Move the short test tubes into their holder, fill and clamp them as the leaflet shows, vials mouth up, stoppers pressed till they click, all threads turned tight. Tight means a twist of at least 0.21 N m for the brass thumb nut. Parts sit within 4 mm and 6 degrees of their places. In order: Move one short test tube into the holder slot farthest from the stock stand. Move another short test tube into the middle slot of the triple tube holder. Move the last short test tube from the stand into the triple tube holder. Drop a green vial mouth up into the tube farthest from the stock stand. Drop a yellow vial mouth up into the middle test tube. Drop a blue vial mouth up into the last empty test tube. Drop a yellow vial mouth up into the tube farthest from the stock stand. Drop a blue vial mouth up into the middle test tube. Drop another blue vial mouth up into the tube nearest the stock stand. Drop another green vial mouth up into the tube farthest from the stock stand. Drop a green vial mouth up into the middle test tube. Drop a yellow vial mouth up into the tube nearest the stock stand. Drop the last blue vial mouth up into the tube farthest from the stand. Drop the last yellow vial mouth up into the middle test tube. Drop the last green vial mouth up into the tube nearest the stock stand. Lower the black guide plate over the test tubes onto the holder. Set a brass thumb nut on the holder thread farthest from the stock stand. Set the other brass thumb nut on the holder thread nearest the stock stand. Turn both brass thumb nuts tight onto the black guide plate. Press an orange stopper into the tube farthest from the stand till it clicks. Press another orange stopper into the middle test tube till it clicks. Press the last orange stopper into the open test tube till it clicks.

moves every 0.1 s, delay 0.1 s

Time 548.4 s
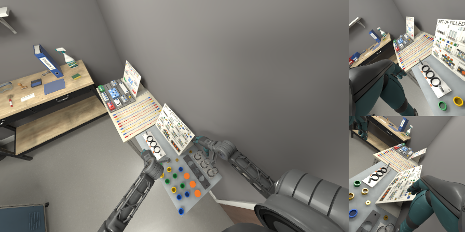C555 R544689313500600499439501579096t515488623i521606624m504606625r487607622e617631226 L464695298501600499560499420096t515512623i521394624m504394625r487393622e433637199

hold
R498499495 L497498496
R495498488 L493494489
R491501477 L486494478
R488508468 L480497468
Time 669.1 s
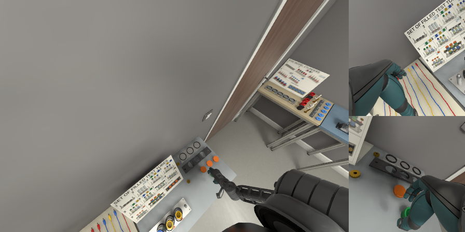C556 R573749279500600499467501594050t515515625i524579626m506579625r490540566e627625239 L438704162501600500560499420096t515512623i521394624m504394625r487393622e405581122

R515506511500502499500e500501504
R507503506e500501502
Re500501501
R500500500
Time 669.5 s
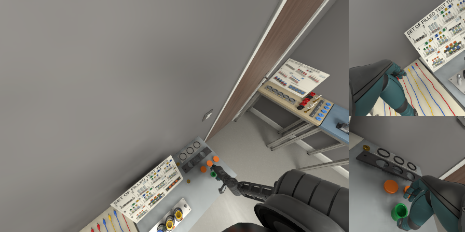C556 R578752283501600499470501595050t515515625i524579626m506579625r490540566e627625241 L438704162501600500560499420096t515512623i521394624m504394625r487393622e405581122

hold
R500501500
R500505500
R500510500
R500515500
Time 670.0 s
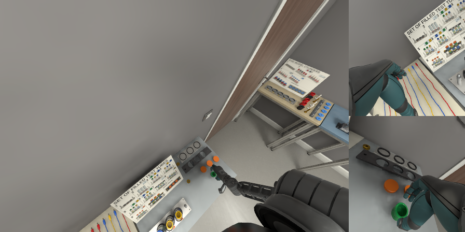C556 R578753283501600499470501595050t515515625i524579626m506579625r490540566e626626241 L438704162501600500560499420096t515512623i521394624m504394625r487393622e405581122

R500517499t500505500i499494500m500495500
R499512499
R500507500t500505500i500494500m500495500
Rt500505500i500494500m500495500
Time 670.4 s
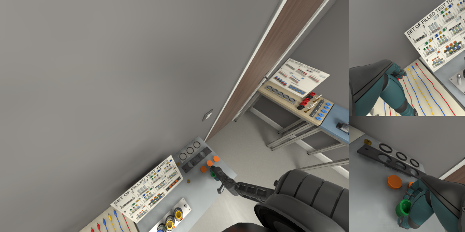C556 R578759283501600499470501595041t515519625i523574626m506575625r490540566e622630240 L438704162501600500560499420096t515512623i521394624m504394625r487393622e405581122

Rt500504500i500493500m500495500
Rt500501500i500496500m500495500
Rt500502499i500497499m500499500
Rt500508498i500496498m500499499r500500499
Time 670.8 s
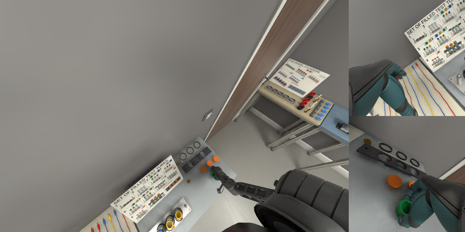C556 R578759283501600499470501595036t515519625i524570626m506570626r490540566e621631240 L438704162501600500560499420096t515512623i521394624m504394625r487393622e405581122

R500499499t501514497i499494498m500497498r500500497
R498492498t501515497i499493498m500495498
R495483496r500500497
R486478489501499500500i499492499r500500497
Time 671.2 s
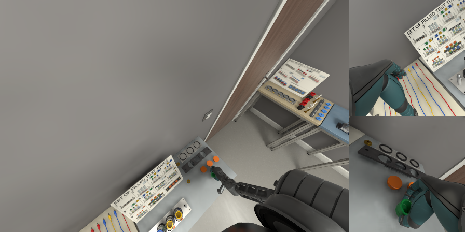C556 R578757282501600499470501595034t515522624i524570625m506571625r490540564e622630239 L438704162501600500560499420096t515512623i521394624m504394625r487393622e405581122

R476478480501498500500t502513498e508490494
R467479472500496501500r500500497e505493493
R464479471500495501500e502496490
R463480469500495500500i499492498r500501497e499499488
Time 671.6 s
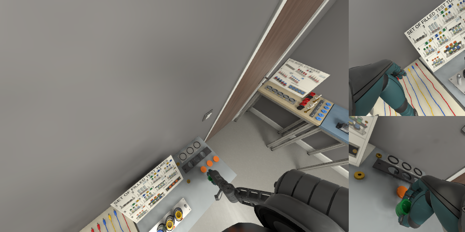C556 R567747273500600499466501594033t515522624i524570626m506571625r490540560e626626237 L438704162501600500560499420096t515512623i521394624m504394625r487393622e405581122

R462480468500495500500e497501488
R463480469500494500500e496501488
R463480469500494500500r500501498e495502488
R462480469500494500500
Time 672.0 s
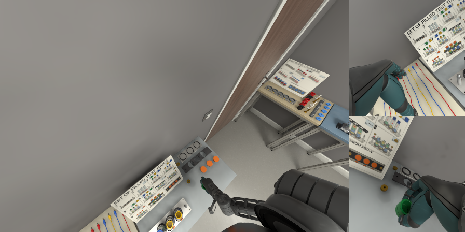C556 R551739260501600500458501591033t515522624i524569626m507570625r490541558e625625232 L438704162501600500560499420096t515512623i521394624m504394625r487393622e405581122

R462480469500494500500
R463480469500493500500r500502499
R463480469499493501500
R463480469500494501500e487506487
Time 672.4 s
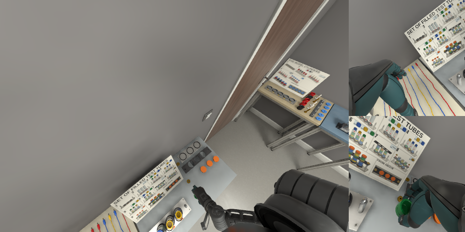C556 R535730247501600500450500586033t515522624i524569626m507570625r490543556e621627225 L438704162501600500560499420096t515512623i521394624m504394625r487393622e405581122

R462480469500495500500e485507486
R462482468500495500500
R462486468499495500500
R465493471499495500500
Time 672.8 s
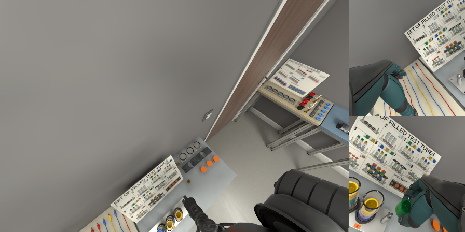C556 R519722233500600500443500582033t515522624i524569626m507570625r490544555e614630219 L438704162501600500560499420096t515512623i521394624m504394625r487393622e405581122

R469499476500496500500
R478502482e483511499
R485502487500499501500e489511509
R493501495e495507509
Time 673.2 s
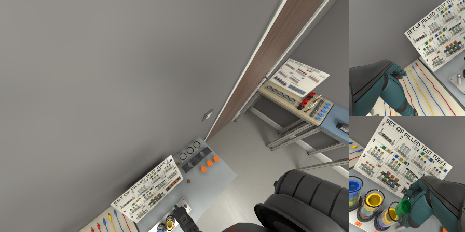C556 R507721223500600500440500580033t515522624i524569626m507570625r490544555e605634214 L438704162501600500560499420096t515512623i521394624m504394625r487393622e405581122

hold
hold
R500500500
R500501500
R501506499
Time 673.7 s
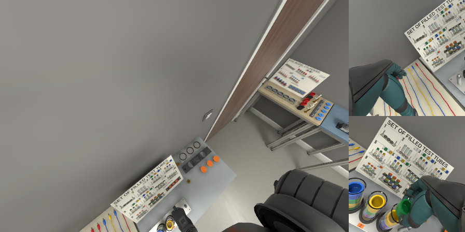C556 R506721222500600500439500579033t515522624i524569626m507570625r490544555e604636216 L438704162501600500560499420096t515512623i521394624m504394625r487393622e405581122

R501510500499500500500
R500511500
R500509500t501510498i499494498m500496499
R500507500t500503500i500498500m500499500
